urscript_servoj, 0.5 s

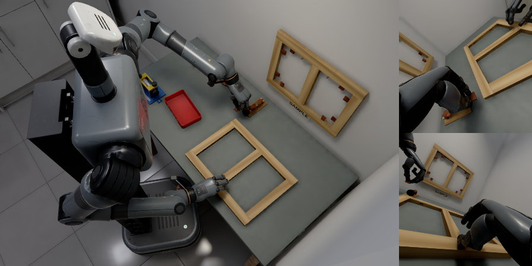R joints -49 2 -14 115 121 -16 -115, 346 -96 45, 61 29 -74, 77 -1 64, 24, tips 17 27 124, 25 67 124, 6 67 124, -13 40 67. L joints 17 67 -48 111 66 -35 -15, 497 229 91, 3 1 -100, -60 80 -1, 0, tips 17 -39 122, 24 -54 124, 6 -56 124, -14 -43 57. Torso joints 787. Base. Camera 251 -516 1226, 4 49 -87, 99 -16 -5
servoj([-0.8606, 0.0283, -0.2489, 2.0131, 2.1037, -0.2840, -2.0062]) # right
rq_move(190) # right
set_thumb([0.017, 0.027, 0.124]) # right
set_index([0.025, 0.067, 0.124]) # right
set_middle([0.006, 0.067, 0.124]) # right
set_ring([-0.013, 0.040, 0.067]) # right
servoj([0.3036, 1.1726, -0.8370, 1.9353, 1.1536, -0.6134, -0.2670]) # left
rq_move(255) # left
set_thumb([0.017, -0.039, 0.122]) # left
set_index([0.024, -0.054, 0.124]) # left
set_middle([0.006, -0.056, 0.124]) # left
set_ring([-0.014, -0.043, 0.057]) # left
set_torso([0.787])
set_base([0.000, 0.000, 0.0000])

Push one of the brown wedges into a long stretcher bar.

servoj([-0.8558, 0.0213, -0.2440, 1.9995, 2.1028, -0.2891, -2.0108]) # right
rq_move(156) # right
set_thumb([0.015, 0.014, 0.125]) # right
set_index([0.025, 0.068, 0.124]) # right
set_middle([0.006, 0.068, 0.124]) # right
servoj([0.2995, 0.9425, -0.9388, 1.9660, 0.7860, -0.6975, -0.0810]) # left
set_thumb([0.017, -0.044, 0.120]) # left
set_index([0.024, -0.053, 0.123]) # left
set_middle([0.006, -0.054, 0.122]) # left
set_ring([-0.013, -0.042, 0.057]) # left
set_base([0.000, 0.000, 0.0001])
